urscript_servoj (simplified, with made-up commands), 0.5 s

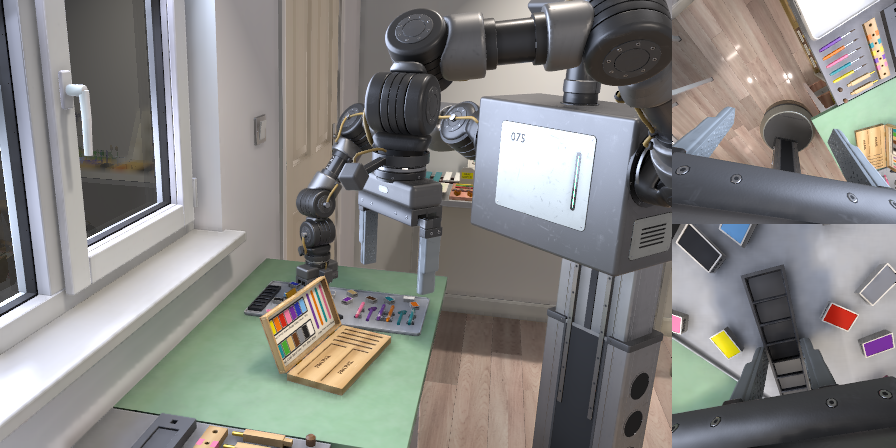R joints 32 87 -85 96 -37 -7 -6, 239 -622 21, 0 0 -100, -98 -19 0, 39. L joints 128 10 -128 76 -71 44 150, 598 178 457, 0 0 -100, 0 -100 0, 110. Torso joints 810. Base. Camera 1089 809 756, -51 -81 -29, -85 53 2
right: servoj([0.5598, 1.5169, -1.4862, 1.6715, -0.6499, -0.1257, -0.0995])
right: rq_move(165)
left: servoj([2.2407, 0.1782, -2.2355, 1.3184, -1.2445, 0.7629, 2.6121])
left: rq_move(0)
set_torso([0.810])
set_base([0.000, 0.000, 0.0000])

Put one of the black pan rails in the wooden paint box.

right: servoj([0.5809, 1.5887, -1.4568, 1.7797, -0.7035, -0.1447, -0.0385])
right: rq_move(174)
left: servoj([2.2414, 0.1812, -2.2343, 1.3222, -1.2442, 0.7611, 2.6133])
set_base([0.000, 0.000, 0.0001])
